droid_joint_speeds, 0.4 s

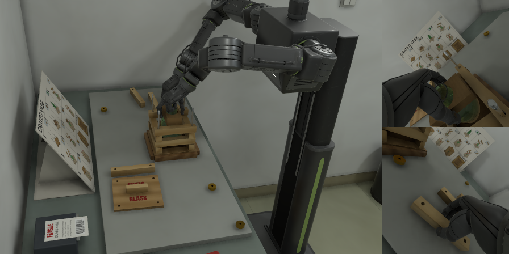R joints 75 82 -120 114 29 -27 60, 396 -359 879, -7 -1 -100, 98 19 -7, 19, tips 13 23 104, 20 55 105, 5 55 105, -9 34 55, -18 33 50. L joints 102 6 -121 108 54 -70 116, 466 -42 1003, -1 1 -100, -100 -1 1, 66, tips 12 0 105, 20 -79 106, 5 -79 106, -8 -34 52, -18 -33 48. Torso joints 825. Base. Camera 770 1274 1788, -24 -82 -53, -97 25 5

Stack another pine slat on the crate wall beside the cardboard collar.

[0.00, 0.00, 0.00, 0.00, 0.00, 0.00, 0.00, 0.97, 0.000, 0.015, -0.006, -0.002, -0.011, -0.003, 0.000, -0.012, -0.004, 0.000, -0.002, -0.009, 0.003, 0.000, -0.006, 0.07, 0.02, 0.05, 0.03, 0.08, -0.02, -0.05, 0.17, 0.000, 0.000, 0.000, 0.000, 0.000, 0.000, 0.000, 0.000, 0.000, 0.000, 0.000, 0.007, 0.001, 0.002, 0.002, 0.000, 0.000, 0.000, 0.000]
